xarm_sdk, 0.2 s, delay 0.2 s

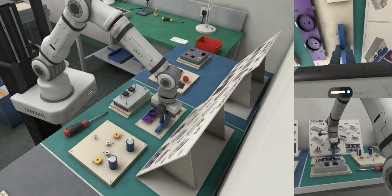R 637 -18 28, -1 0 -100, 97 -24 -1, 12. Camera 790 -610 671, -28 71 -65, 92 39 3
arm.set_servo_cartesian([637.0, -17.9, 28.2, -179.7, -0.1, 75.9])
arm.set_gripper_position(94)

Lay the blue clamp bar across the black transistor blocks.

arm.set_servo_cartesian([635.3, -17.2, 62.2, -179.7, -0.1, 75.9])
arm.set_gripper_position(62)
